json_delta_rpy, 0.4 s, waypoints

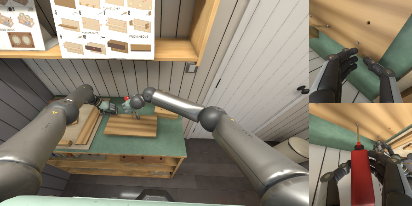R 640 193 1057, 52 39 -76, -57 82 3, 35, tips 0 -27 144, 23 26 146, 0 26 147, -23 25 146. L 674 348 928, 13 -48 -87, -22 84 -50, 13, tips 0 16 144, 23 -15 146, 0 -14 146, -23 -14 146. Base. Head 2 47. Camera 133 4 1641, 68 3 -73, 4 -100 0

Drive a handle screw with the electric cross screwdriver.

{"right": {"position": {"x": 0.3, "y": -1.0, "z": -8.2}, "rotation": {"roll": -0.2, "pitch": 0.3, "yaw": 0.0}, "grip": 0.16, "thumb": {"thumb_x": 0.0, "thumb_y": 40.9, "thumb_z": -21.8}, "index": {"index_x": 0.0, "index_y": -23.6, "index_z": -8.6}, "middle": {"middle_x": 0.0, "middle_y": -25.8, "middle_z": -9.8}, "ring": {"ring_x": 0.0, "ring_y": -24.0, "ring_z": -8.9}}, "left": {"position": {"x": -1.6, "y": 0.1, "z": -5.3}, "rotation": {"roll": 0.0, "pitch": 0.4, "yaw": 0.0}, "grip": 0.18, "thumb": {"thumb_x": 0.0, "thumb_y": 10.5, "thumb_z": 3.1}, "index": {"index_x": 0.0, "index_y": -0.1, "index_z": 0.0}, "middle": {"middle_x": 0.0, "middle_y": -0.3, "middle_z": 0.1}, "ring": {"ring_x": 0.0, "ring_y": -0.3, "ring_z": 0.1}}, "head": {"pan": -0.1, "tilt": 0.0}}
